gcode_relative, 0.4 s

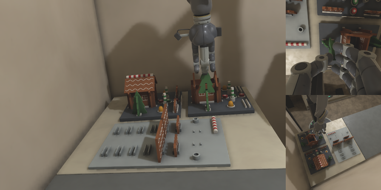R 495 -207 185, -1 -16 -99, -12 -98 16, 2, tips 0 -12 176, 30 7 177, 0 13 179, -30 6 176. Base. Camera 650 856 446, 9 -95 -30, -99 -5 -13

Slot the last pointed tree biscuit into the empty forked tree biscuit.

G91 G1 X0.5 Y-0.2 Z-9.2 A0.0 B0.0 C0.0 S0.0
